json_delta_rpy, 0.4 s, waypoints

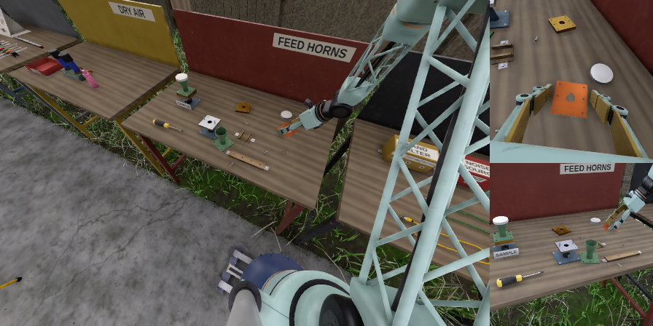R 786 329 26, 23 55 -80, 92 -39 0, 104. Camera 43 242 710, 49 25 -84, 45 -89 0

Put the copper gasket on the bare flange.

{"arm": {"position": {"x": 0.1, "y": 0.2, "z": -0.3}, "rotation": {"roll": 0.0, "pitch": 0.1, "yaw": 0.0}, "grip": 0.43}}
